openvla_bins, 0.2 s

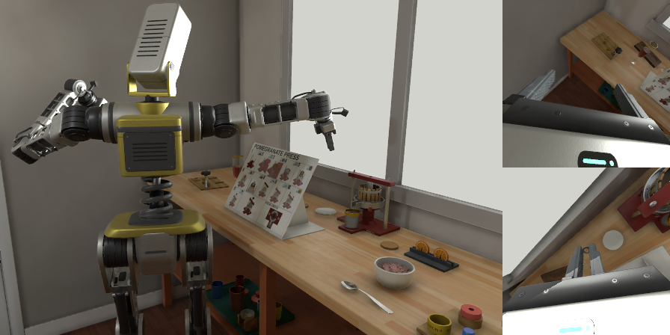R 328 -86 1654, 29 85 43, 11 42 -90, 13. L -593 -201 1675, 33 48 82, 90 10 -42, 110. Base. Camera 551, 0 -98 -22

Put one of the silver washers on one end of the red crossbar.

128 128 128 128 128 128 22 128 128 128 128 128 128 255 128 128 110
